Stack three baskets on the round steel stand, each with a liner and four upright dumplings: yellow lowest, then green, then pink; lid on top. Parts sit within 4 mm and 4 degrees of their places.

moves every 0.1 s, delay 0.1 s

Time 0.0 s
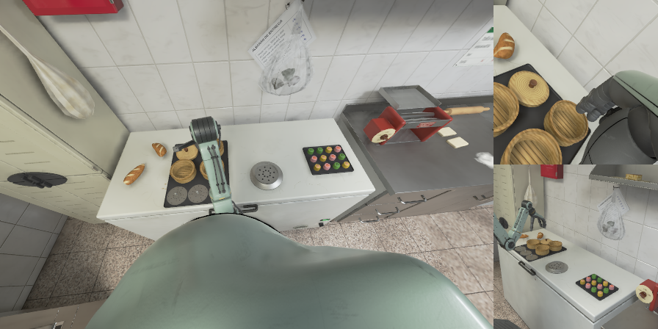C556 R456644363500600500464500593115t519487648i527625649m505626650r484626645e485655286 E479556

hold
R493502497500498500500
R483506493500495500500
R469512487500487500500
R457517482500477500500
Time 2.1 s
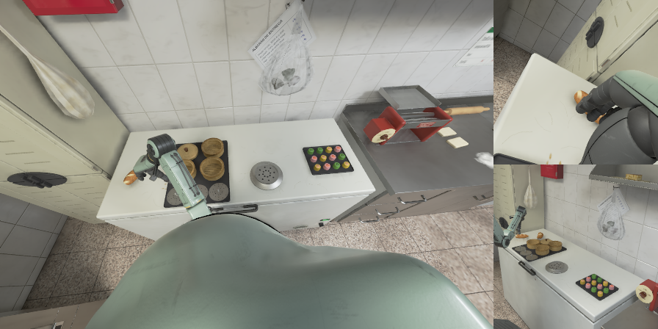C556 R399665339500600500401500516115t519487648i527625649m505626650r484626645e471654280 E479556

B497500491
B496500484
B494500478
R501499500 B492500471
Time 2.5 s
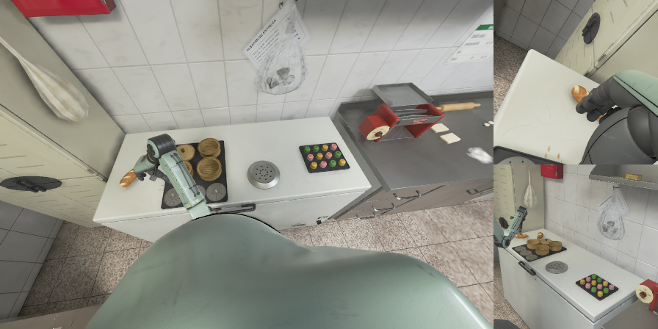C556 R399665339500600500401500516115t519487648i527625649m505626650r484626645e470654280 E479556

B491500466
R501499500 B490500461
R501500500 B488501456
B486501451
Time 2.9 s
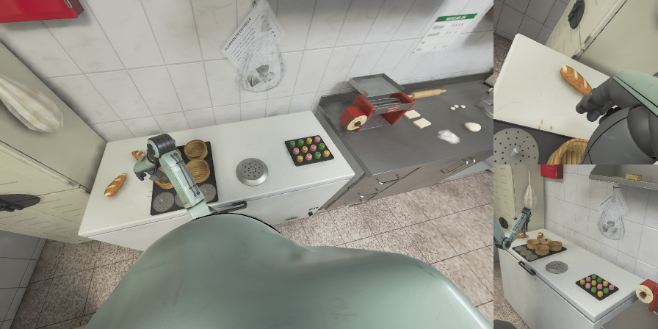C556 R399665339500600500401500516115t519487648i527625649m505626650r484626645e471654280 E479556

R501500500 B486501448
B485501444
B484501440
B483501438
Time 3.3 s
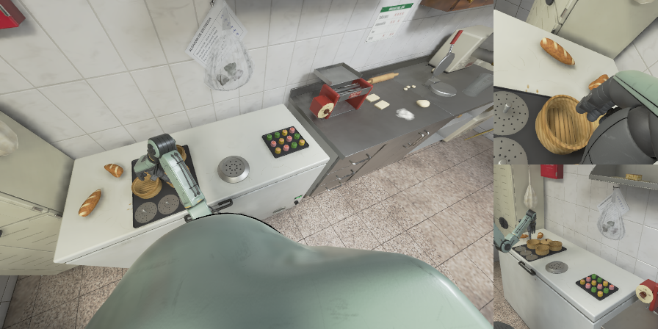C556 R399665340500600500401500516115t519487648i527625649m505626650r484626645e469654280 E479556

B482501436
B481501434
B482501433
B482501432
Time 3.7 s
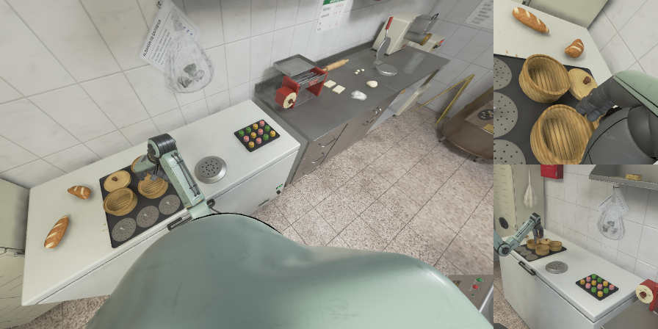C556 R399665340500600500401500516115t519487648i527625649m505626650r484626645e470654280 E479556

R500500501 B482501432
B481501433
B482501434
B483501436
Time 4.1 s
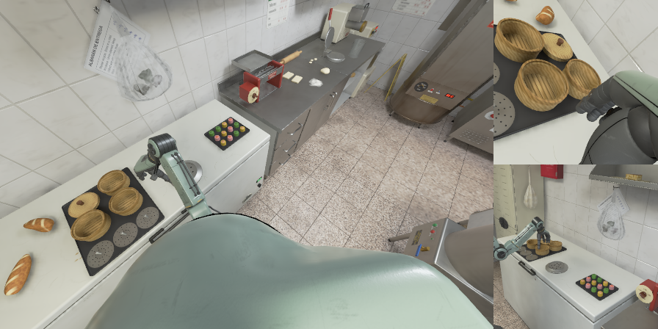C556 R399665340500600500401500516115t519487648i527625649m505626650r484626645e469654280 E479556

B483501438
B483501441
B485501445
R500500499 B486501449
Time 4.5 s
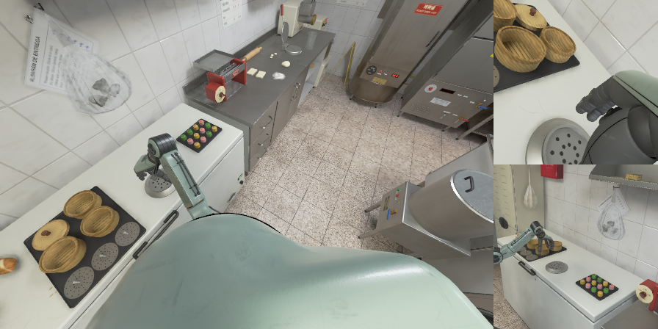C556 R399665340500600500401500516115t519487648i527625649m505626650r484626645e469654280 E479556

B487501453
B488501458
R499500500 B490501463
B492501468
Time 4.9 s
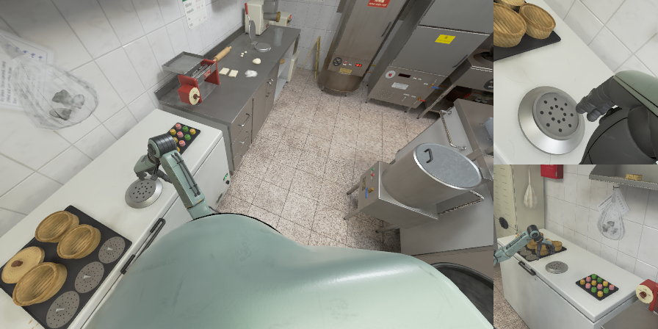C556 R399665340500600500401500516115t519487648i527625649m505626650r484626645e471654280 E479556

B493501474
R499500500 B494501480
B496501486
R499500499 B498501492
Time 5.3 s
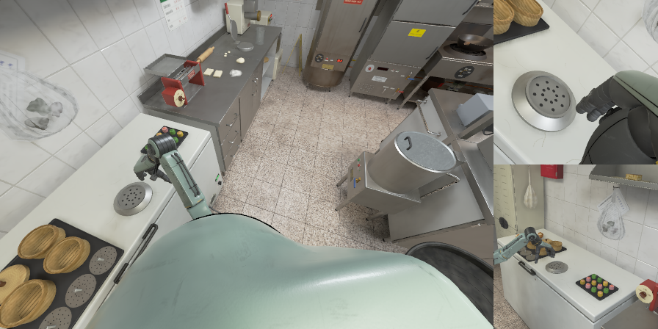C556 R399665340500600500401500516115t519487648i527625649m505626650r484626645e470654280 E479556

B501501498
B509501506
B520501515
B531501521
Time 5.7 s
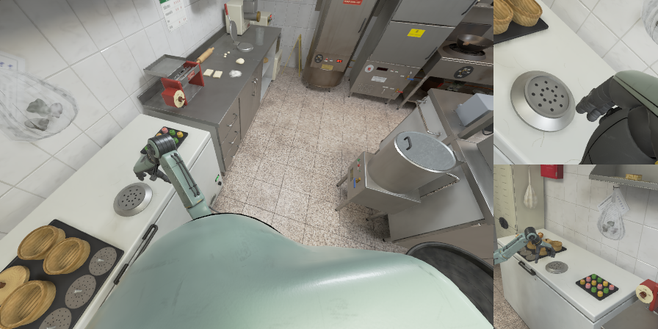C556 R398665340500600501401500516115t519487648i527625649m505626650r484626645e470655281 E479556

R498502503 B541501525
B549501531
R499501501 B553502537
B555502541
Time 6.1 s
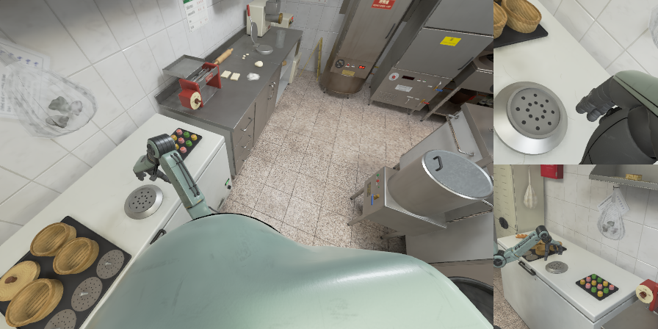C556 R398665339500600500401500516115t519487648i527625649m505626650r484626645e470654280 E479556

R499500498 B555502540
B552502538
B546502534
B539501528
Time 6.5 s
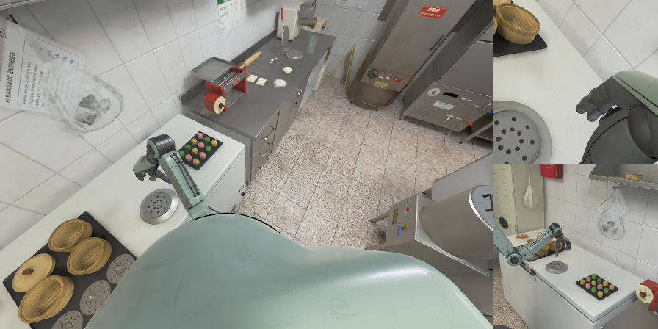C556 R399666339500600500401500516115t519487648i527625649m505626650r484626645e471654279 E479556

B530501521
R501498499 B519501514
R502498499
hold
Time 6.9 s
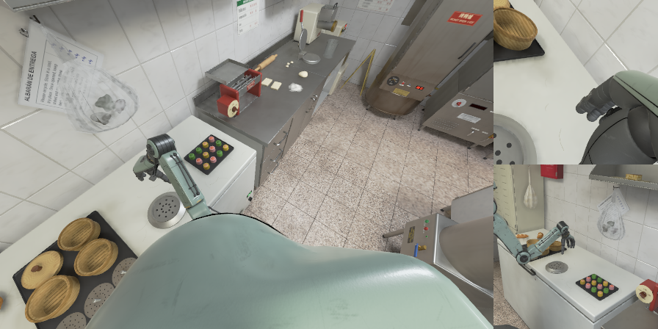C556 R399666339500600500401500516115t519487648i527625649m505626650r484626645e471654279 E479556

hold
hold
hold
hold
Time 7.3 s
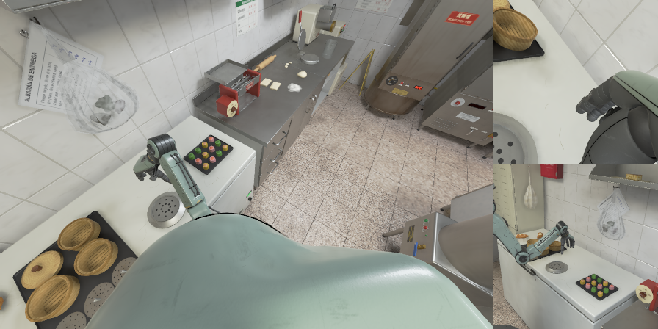C556 R399665339500600500401500516115t519487648i527625649m505626650r484626645e470654281 E479556

hold
hold
E502500
E518500
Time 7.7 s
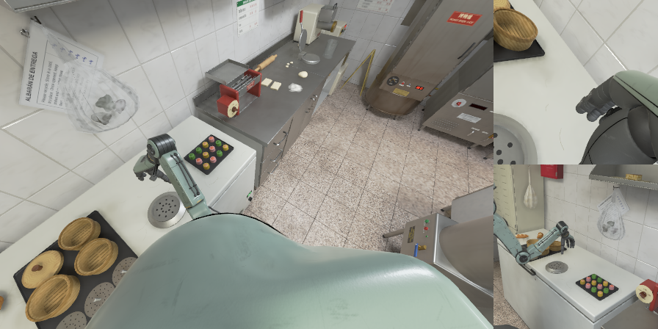C556 R399665339500600500401500516115t519487648i527625649m505626650r484626645e470654280 E479556

E547500
E581500
E609500
E624500
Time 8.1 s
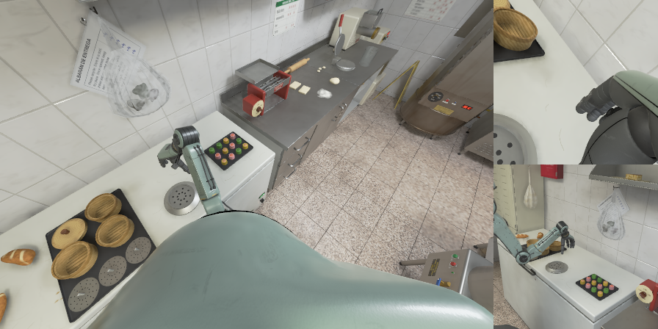C556 R435665364500600500410500543115t519487648i527625649m505626650r484626645e486654287 E495556

E623500
E605500
E573500
hold
